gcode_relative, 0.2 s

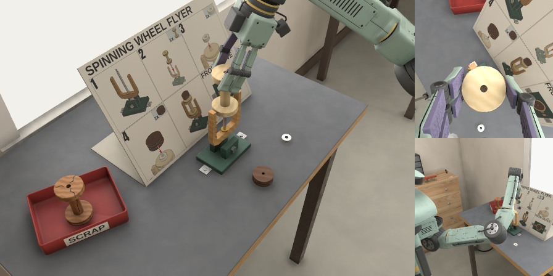R 769 -80 240, 26 33 -91, 80 -60 1, 56. Base. Camera 409 510 763, 40 -58 -72, -83 -56 -1

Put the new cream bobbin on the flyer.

G91 G1 X0.1 Y0.1 Z-26.8 A0.0 B0.0 C0.0 S46.7
